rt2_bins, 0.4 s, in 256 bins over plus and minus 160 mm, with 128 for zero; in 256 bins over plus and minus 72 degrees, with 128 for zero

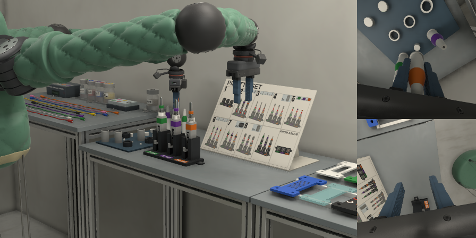R 726 -465 274, 0 0 -100, -100 -7 0, 46. L 996 178 128, 0 0 -100, 75 67 0, 23. Camera -619 -1731 591, 64 74 -20, 76 -65 0

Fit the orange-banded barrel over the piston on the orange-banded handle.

0 128 128 128 128 128 128 149 105 93 184 128 128 128 255
